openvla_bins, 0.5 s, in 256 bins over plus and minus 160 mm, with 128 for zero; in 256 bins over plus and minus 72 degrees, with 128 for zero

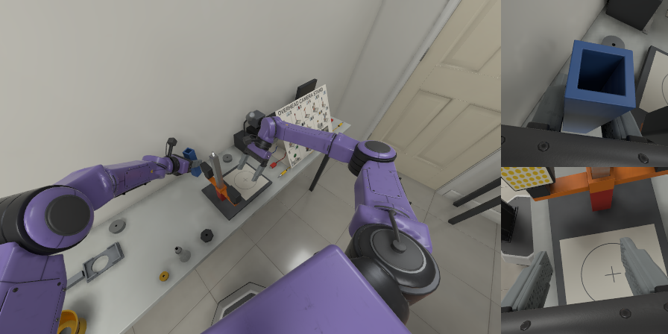R -13 23 704, -45 84 30, -70 -54 47, 78. L -251 -27 752, 35 -14 92, 90 33 -29, 38. Base. Camera 660, 0 -66 -75

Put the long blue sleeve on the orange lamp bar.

128 128 128 128 128 128 211 128 123 118 128 129 129 77 128 128 128
